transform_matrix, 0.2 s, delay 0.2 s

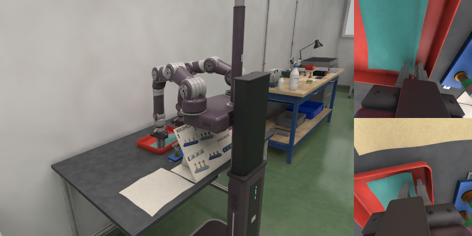R 442 -122 27, 0 -1 -100, -100 -9 0, 22. L 417 111 29, 0 0 -100, -100 -9 0, 22. Base. Camera -696 1060 761, 67 -66 -34, -72 -70 -4
right matrix: 0.091 -0.996 -0.001 0.442 -0.996 -0.091 -0.010 -0.122 0.010 0.002 -1.000 0.027; gripper: 0.022
left matrix: 0.090 -0.996 0.003 0.417 -0.996 -0.090 0.000 0.111 0.000 -0.003 -1.000 0.029; gripper: 0.022
base: 0.000 0.000 0.000

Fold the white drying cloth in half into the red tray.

right matrix: 0.092 -0.996 -0.001 0.440 -0.996 -0.092 -0.011 -0.123 0.010 0.002 -1.000 0.048
left matrix: 0.090 -0.996 0.003 0.416 -0.996 -0.090 0.000 0.111 0.000 -0.003 -1.000 0.050
